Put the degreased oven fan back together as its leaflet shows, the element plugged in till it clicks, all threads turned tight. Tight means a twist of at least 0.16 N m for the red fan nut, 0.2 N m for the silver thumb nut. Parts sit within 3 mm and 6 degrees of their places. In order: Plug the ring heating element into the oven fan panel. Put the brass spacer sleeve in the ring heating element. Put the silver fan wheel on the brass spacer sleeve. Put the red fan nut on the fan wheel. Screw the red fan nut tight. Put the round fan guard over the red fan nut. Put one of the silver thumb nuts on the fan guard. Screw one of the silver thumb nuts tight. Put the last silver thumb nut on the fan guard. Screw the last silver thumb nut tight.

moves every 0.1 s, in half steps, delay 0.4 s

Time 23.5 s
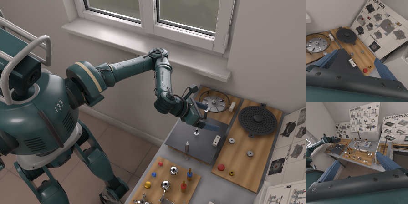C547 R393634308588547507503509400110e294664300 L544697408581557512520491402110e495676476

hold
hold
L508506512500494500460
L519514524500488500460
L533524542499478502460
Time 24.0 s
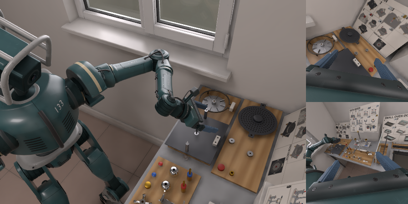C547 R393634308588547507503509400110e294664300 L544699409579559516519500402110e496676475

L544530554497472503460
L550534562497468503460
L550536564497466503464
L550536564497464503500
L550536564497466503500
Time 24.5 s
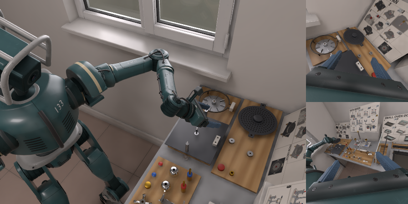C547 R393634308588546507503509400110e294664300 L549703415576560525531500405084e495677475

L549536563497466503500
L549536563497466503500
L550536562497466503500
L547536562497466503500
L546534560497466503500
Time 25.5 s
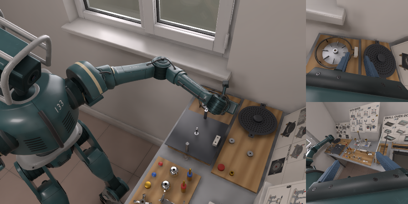C547 R393634308588546507503509400110e294664300 L575722449544566561581500442044e498682469

hold
hold
L502510507500500500490
L507522514
L511534520502502501500
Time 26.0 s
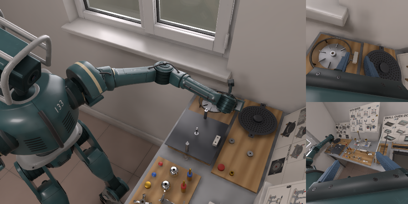C547 R393634308588546507503509400110e294664300 L579725454537567565587500450044e499684463

L514542523
L511540518
L506534508
L502528501
L500524500
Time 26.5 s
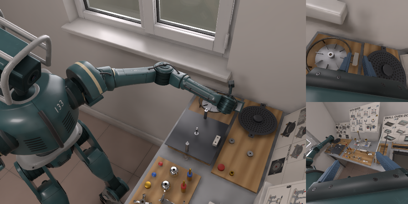C547 R393634308588546507503509400110e294664300 L581730457537567565586501450034e499685463

hold
L500506500
hold
L500500500500500500466
hold
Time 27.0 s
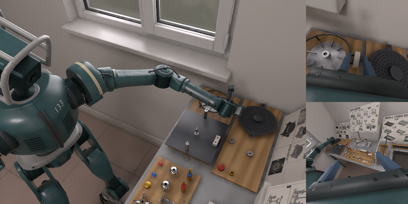C547 R393634308588546507503509400110e294664300 L582738459537566565586501450034e499688462

hold
hold
hold
hold
hold
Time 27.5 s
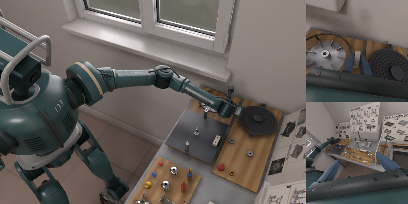C547 R393634308588546507503509400110e294664300 L582738459537566565586501450016e499689462

hold
L500484500
L498468499
L495456493
L490448484
L484436470499500502500
L479424460
L485412468
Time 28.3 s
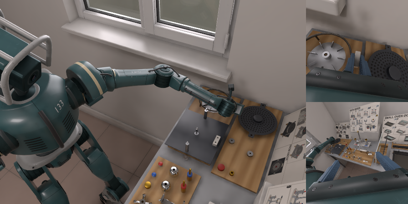C547 R393634308588547507503509400110e294664300 L582735459537567565586501450016e499688463

L493408478
L483428462
L467456434
L456480417
L451492413e510492467
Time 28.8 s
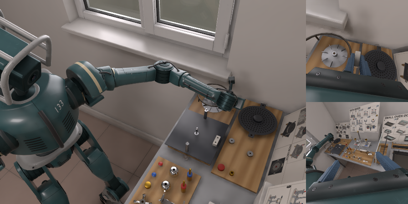C547 R393634308588546507503509400110e294664300 L579717451537567564586501449016e500683463

L456498420e513464469
L461500429500500500500e514446472
L461500432e512442471
Re501502498 L455500424e510442458
L453504420e506452450
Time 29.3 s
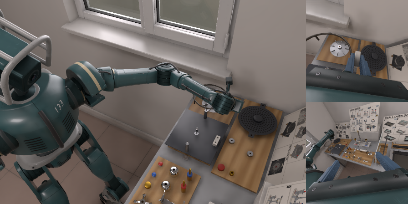C547 R393634308588547507503509400110e294664300 L570706435537567564586501449016e502681457

L458518427e506474447
L468536446e503494460
L484554470e501506474
L495562490e500512487
L500552500e500514494
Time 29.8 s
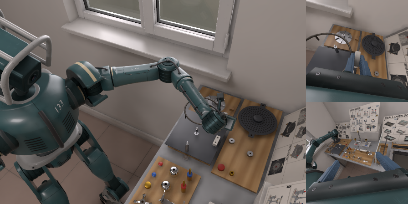C547 R393634308588547507503509400110e294664300 L558707415537567564586501449016e505667447

L500532500e500510497
L498516499e500506497
hold
hold
hold
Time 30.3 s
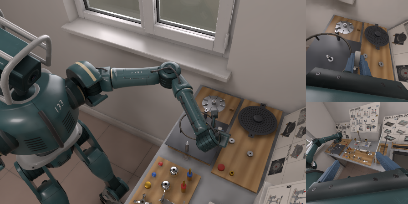C547 R393634308588547507503509400110e294664300 L554719407537567564586501449016e506668440

L500502500
L500506500
L500510500
L500510500
L500510500
L500512500
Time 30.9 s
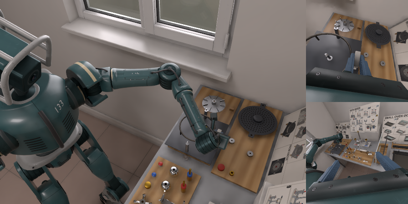C547 R393634308588546507503509400110e294664300 L554722407537567564586501449016e506669440

L500512500
L500510500
L500510500
L498512499
L498512499
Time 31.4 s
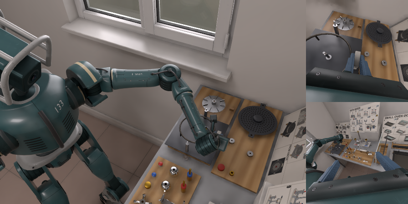C547 R393634308588547507503509400110e294664300 L554725407537567564586501449016e506670439

L500510500
L500506500
hold
hold
L500510500
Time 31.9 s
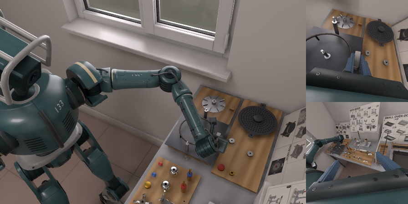C547 R393634308588547507503509400110e294664300 L554728407537567565586501450016e506671439

L500518500
L500524500
L500528500
L500528500
hold
L500520500
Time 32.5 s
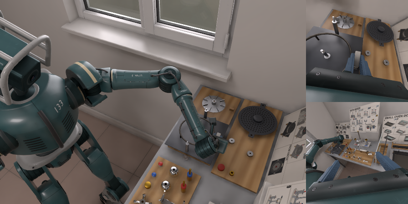C547 R392634308588546507503509400110e294664300 L554728407537566565586501449016e506672438

L500512500
L500504500
L500498500
hold
hold
hold
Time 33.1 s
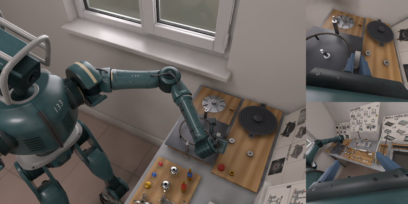C547 R392634308588546507503509400110e294664300 L554728407538566565586500450016e506672438

L500500497
L498504499497500503520
hold
L500504500499500502500
hold
L500498500
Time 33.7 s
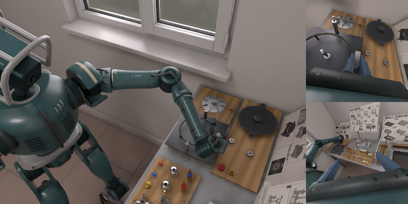C547 R393634308588546507503509400110e294664300 L554728407537566565586501449016e506672438

L500484500
L501466498
L505450485500504500500
L509444465500508500500
L518460433501514498500e498476448
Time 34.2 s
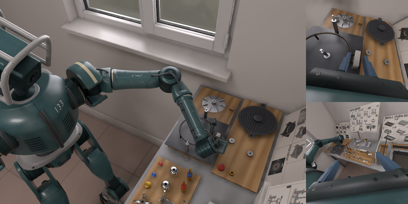C547 R393634308588546507503509400110e294664300 L554729407537567564586501449036e506672439

L524488407501520498497e494488424
L525516397503522497500
L521538402501522498500
L518554415501520498500
L516556429501516498500
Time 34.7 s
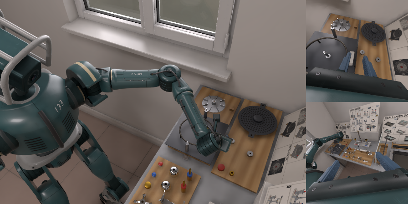C547 R393634308588546507503509400110e294664300 L556718400540567562583501444036e506667434

L513548448501510498500
L507532467498506499500
L503516484498504499500
hold
hold
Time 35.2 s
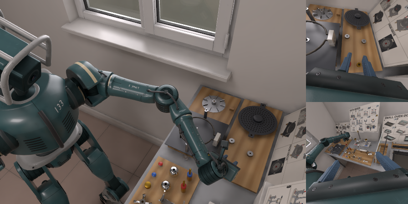C547 R393634308588547507503509400110e294664300 L561727376551566555572502431033e501673411

hold
hold
L505510504500500500494
L509520508
L511530512503500500500
L512534513
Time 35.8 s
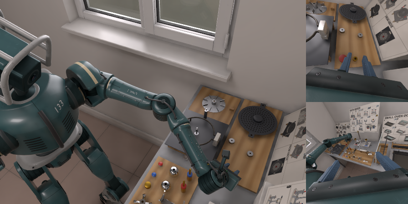C547 R393634308588546507503509400110e294664300 L562731371553566553570501429033e499676406

L508536509501500498500
L505532504
L502526501
L500520500
L500512500
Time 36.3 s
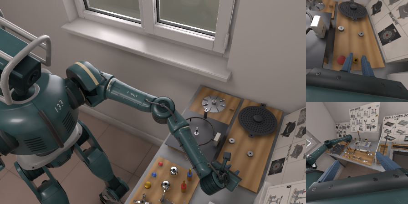C547 R393634308588546507503509400110e294664300 L565738374553565554570502429027e498679406

hold
hold
L500500500500500500473
hold
hold
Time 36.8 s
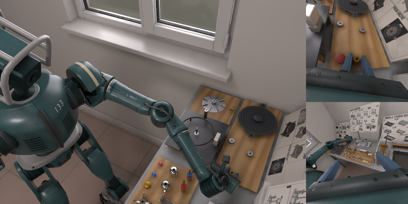C547 R393634308588546507503509400110e294664300 L565743374554565554570501429027e497683404

hold
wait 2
L500482500
L500464500500502500500
L500446500500510500500
L501438498500518500500e525454548
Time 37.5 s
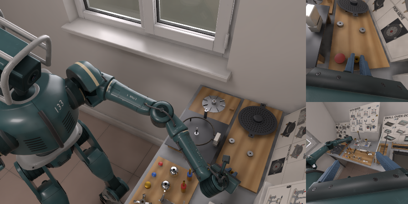C547 R393634308588546507503509400110e294664300 L565743374554565554570501429016e496683404

L503436500500528500500e527446558
L503436500500534500500
L500440503499536502500
L496446507500538503500
L488454516502538501500
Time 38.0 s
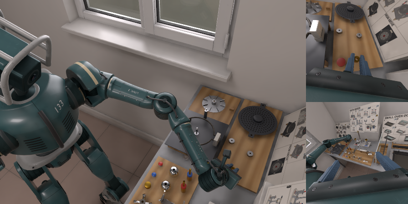C547 R393634308588546507503509400110e294664300 L565733374558564550565501424016e500676411

L481462528500536500500
L468476546500536500500
L458488561500538500500
L450498570500538500500
L447500573499538502500
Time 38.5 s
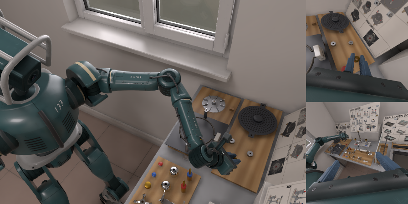C547 R393634308588546507503509400110e294664300 L564718376571565528536501407016e505665431

L447500573499538502500
L447500573502538501500
L446502572502538501500
L447504571500534500500
L455514564500524500500
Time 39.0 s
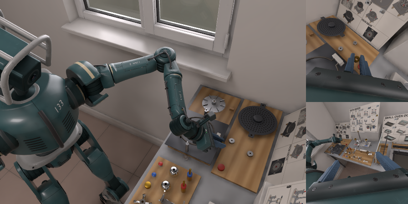C547 R393634308588546507503509400110e294664300 L553714392576565502502500400016e501665464

L463524555e433522559
L472526542
L481520528500500500500
L490514515
L498506506
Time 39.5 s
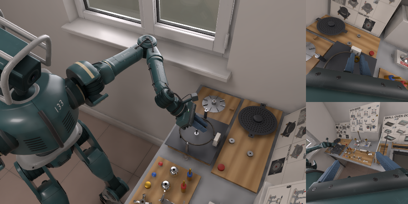C547 R392634308588546507503509400110e294664300 L539715410573565478471500404016e481671494

hold
hold
L500500500
L500504500
L500508500
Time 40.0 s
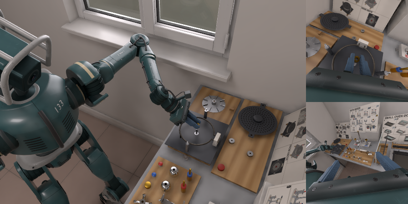C547 R393634308588546507503509400110e294664300 L534720417573565478470500405016e473673500

L500512500
L498512499
L498512499
L500510500
L500510500
L500508500
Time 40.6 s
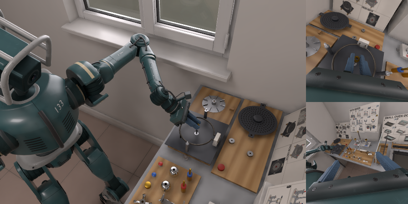C547 R393634308588546507503509400110e294664300 L535721417573565478470500404016e474673500

L500506500
L500504500
L500504500
L500504500
L500506500
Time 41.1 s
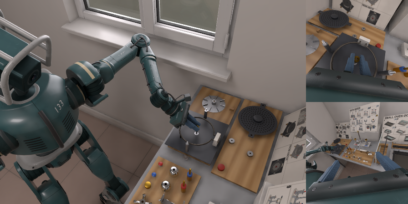C547 R393634308588546507503509400110e294664300 L534724417572565478470500405016e474672500

L500508500
L500514500
L500518500
L500514500499502502500
L499510502
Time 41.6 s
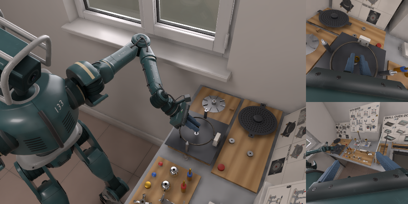C547 R392634308588546507503509400110e294664300 L534725417573565478470500404016e474672499

L499510502
L500512500
L500512500
L498510499
L498510499
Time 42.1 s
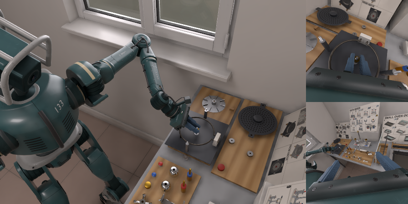C547 R393634308588546507503509400110e294664300 L534728417572565477470500405016e475672499

L500512500
L500512500
L499510502
hold
hold
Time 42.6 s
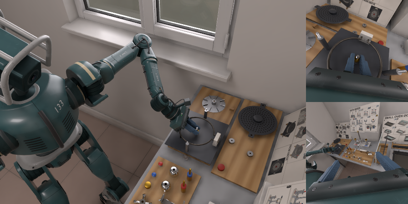C547 R393634308588546507503509400110e294664300 L534731417573565477470500405016e476672498

L500502500502500501520
hold
hold
hold
L500496500
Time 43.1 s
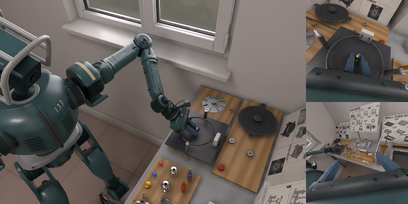C547 R393634308588546507503509400110e294664300 L534733417573565477470500405016e476672498

L500484500
L500468500
L503446505e477508517
L508428512e470510522
L517424533500498500500e460510528
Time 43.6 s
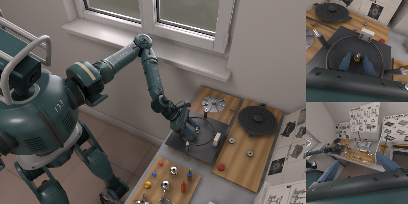C547 R393634308588546507503509400110e294664300 L534733417572565477470500405036e476672498

L527432558500496500500e450512531
L538456578500492497500e445514530
L544480590500490497500e447508528
L545496597498488496500e448506524
L545500597500488497500e453508520
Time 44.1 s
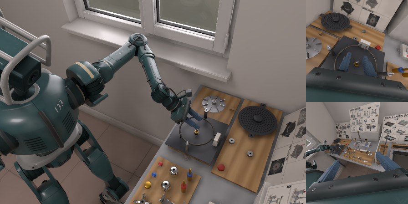C547 R393634308588547507503509400110e294664300 L536718420572565477470500405036e470673502

L545500597498488496500e461504514
L544508596501488496510e468504512
L539526589501490496500e478502507
L536548578500494497500e486506504
L527566560500496500500
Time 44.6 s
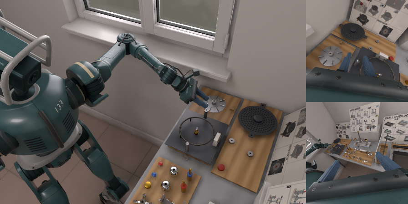C547 R393634308588546507503509400110e294664300 L547712443575563483478500402036e456676509

L519570543500498500500
L510556525
L505538515
L502518507e501508498
Le497508500
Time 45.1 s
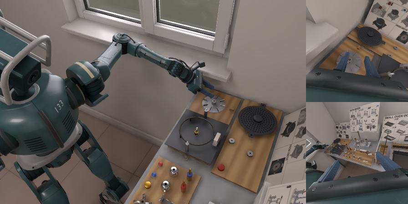C547 R393634308588546507503509400110e294664300 L557721465578562489486500401046e452677511

hold
L500500500
L503502500500500500493
L510514498
L518526497
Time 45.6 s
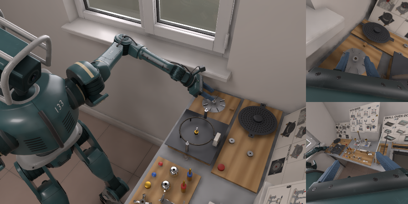C547 R393634308588547507503509400110e294664300 L559730469578561489486500401046e452678510

L520536496
L515540497
L508538497e516518490
L501532498e508516494
L500518500e503510497
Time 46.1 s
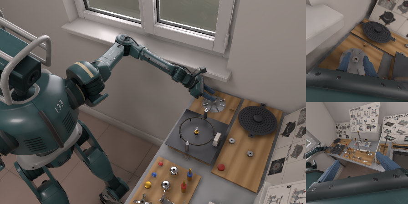C547 R393634308588546507503509400110e294664300 L561733469578561489486500401039e455679510

hold
hold
L500500500500500500461
hold
hold
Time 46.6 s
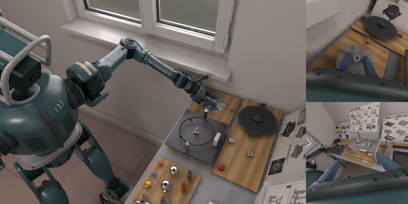C547 R393634308588546507503509400110e294664300 L563741468578561489486500401039e458682508

hold
hold
hold
hold
hold
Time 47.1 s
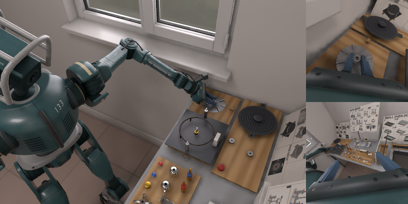C547 R393634308588547507503509400110e294664300 L563741468578561489486500401020e458682508

L500484500
L500468500
L497456497
L495446490e489486506
L489430480e486490507
L484418470500502500500e486490507
L477414462e492492503
